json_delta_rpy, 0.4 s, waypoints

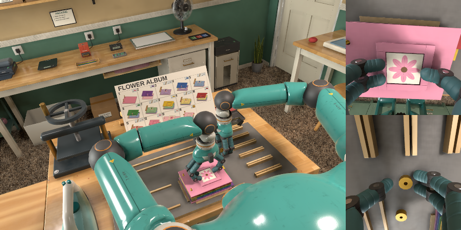R 488 -124 912, 1 1 -100, -100 1 -1, 29, tips 0 -24 145, 12 22 146, -12 23 147. L 373 7 939, 0 0 -100, 0 -100 0, 46, tips 0 32 132, 12 -31 131, -12 -31 131. Base. Camera -157 262 1638, 78 -23 -59, -35 -93 -10

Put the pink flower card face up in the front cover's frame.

{"right": {"position": {"x": -9.1, "y": -27.5, "z": 38.3}, "grip": 0.24, "thumb": {"thumb_x": 0.0, "thumb_y": -0.1, "thumb_z": 0.0}, "index": {"index_x": 0.0, "index_y": 0.4, "index_z": 0.1}, "middle": {"middle_x": 0.0, "middle_y": 0.2, "middle_z": 0.2}}, "left": {"position": {"x": 39.2, "y": -18.9, "z": 16.6}, "rotation": {"roll": 0.3, "pitch": 0.1, "yaw": 0.0}, "grip": 0.40, "thumb": {"thumb_x": 0.0, "thumb_y": 3.2, "thumb_z": 0.5}, "index": {"index_x": 0.0, "index_y": -3.1, "index_z": 2.0}, "middle": {"middle_x": 0.0, "middle_y": -2.1, "middle_z": 2.0}}, "base": {"forward": -0.1, "left": 0.2, "turn_left": 0.0}}
